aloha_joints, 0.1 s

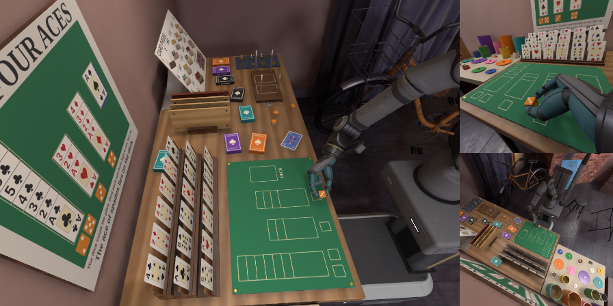R joints 29 24 2 128 86 56 -83, 437 16 871, -4 77 -63, 100 4 0, 6, tips 13 27 104, 13 54 105, 6 37 53. Torso joints 494. Base. Camera 702 379 1524, 1 -64 -77, -100 5 -4
[0.511, 0.424, 0.040, 2.237, 1.509, 0.974, -1.457, 0.08, 0.013, 0.027, 0.104, 0.013, 0.054, 0.105, 0.006, 0.037, 0.053, 0.494, 0.000, 0.000, 0.000]

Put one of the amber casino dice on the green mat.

[0.490, 0.546, 0.140, 2.283, 1.738, 1.050, -1.551, 0.00, 0.013, 0.034, 0.102, 0.014, 0.047, 0.103, 0.006, 0.037, 0.053, 0.494, 0.000, 0.000, 0.000]
